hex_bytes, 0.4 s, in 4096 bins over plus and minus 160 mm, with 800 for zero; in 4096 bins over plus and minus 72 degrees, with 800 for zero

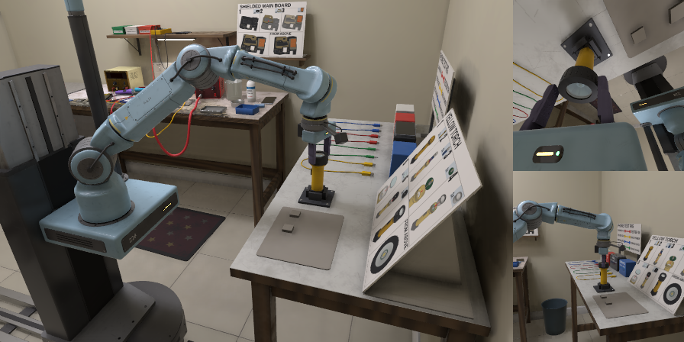R 137 399 883, 0 100 0, -66 0 -75, 62. Base. Camera 533, -2 44 90, 100 4 0

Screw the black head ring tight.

86681D8048097FE62B237800800800
